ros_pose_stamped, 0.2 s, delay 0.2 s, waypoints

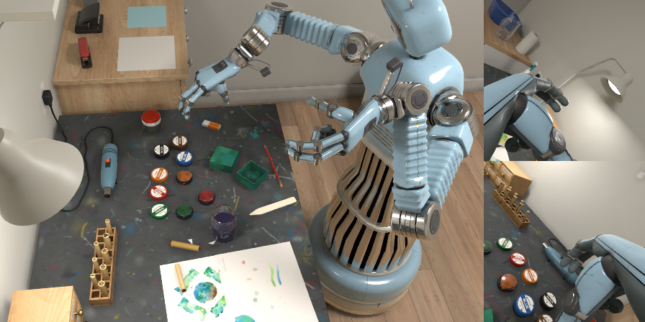R 562 -306 201, 2 0 -100, 100 -9 2, 108, tips 16 23 126, 26 155 127, 7 155 127, -9 63 72, -20 60 63. L 583 135 507, 58 -82 -6, -81 -58 10, 108, tips 16 -23 126, 26 -155 127, 6 -155 127, -9 -63 72, -21 -61 63. Camera 1113 693 1216, -38 -56 -74, -84 53 4
right_pose: {position: {x: 0.5619, y: -0.3065, z: 0.2009}, orientation: {x: 0.739, y: 0.674, z: 0.007, w: 0.009}}
right_gripper: {position: 0.1080}
right_thumb: {thumb_x: 0.0161, thumb_y: 0.0230, thumb_z: 0.1264}
right_index: {index_x: 0.0259, index_y: 0.1552, index_z: 0.1273}
right_middle: {middle_x: 0.0065, middle_y: 0.1552, middle_z: 0.1273}
right_ring: {ring_x: -0.0091, ring_y: 0.0632, ring_z: 0.0718}
right_little: {little_x: -0.0205, little_y: 0.0605, little_z: 0.0633}
left_pose: {position: {x: 0.5827, y: 0.1354, z: 0.5067}, orientation: {x: 0.661, y: -0.303, z: 0.593, w: 0.345}}
left_gripper: {position: 0.1080}
left_thumb: {thumb_x: 0.0161, thumb_y: -0.0229, thumb_z: 0.1264}
left_index: {index_x: 0.0258, index_y: -0.1552, index_z: 0.1273}
left_middle: {middle_x: 0.0065, middle_y: -0.1551, middle_z: 0.1273}
left_ring: {ring_x: -0.0091, ring_y: -0.0629, ring_z: 0.0724}
left_little: {little_x: -0.0206, little_y: -0.0605, little_z: 0.0629}

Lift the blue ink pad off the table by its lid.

right_pose: {position: {x: 0.5841, y: -0.3087, z: 0.1509}, orientation: {x: 0.738, y: 0.674, z: 0.007, w: 0.010}}
right_gripper: {position: 0.0860}
right_thumb: {thumb_x: 0.0162, thumb_y: 0.0382, thumb_z: 0.1268}
right_index: {index_x: 0.0258, index_y: 0.1363, index_z: 0.1275}
right_middle: {middle_x: 0.0065, middle_y: 0.1367, middle_z: 0.1272}
right_ring: {ring_x: -0.0092, ring_y: 0.0632, ring_z: 0.0714}
right_little: {little_x: -0.0198, little_y: 0.0606, little_z: 0.0633}
left_pose: {position: {x: 0.5830, y: 0.1356, z: 0.5074}, orientation: {x: 0.660, y: -0.301, z: 0.595, w: 0.345}}
left_thumb: {thumb_x: 0.0161, thumb_y: -0.0229, thumb_z: 0.1263}
left_index: {index_x: 0.0249, index_y: -0.1553, index_z: 0.1273}
left_ring: {ring_x: -0.0093, ring_y: -0.0628, ring_z: 0.0722}
left_little: {little_x: -0.0202, little_y: -0.0605, little_z: 0.0629}
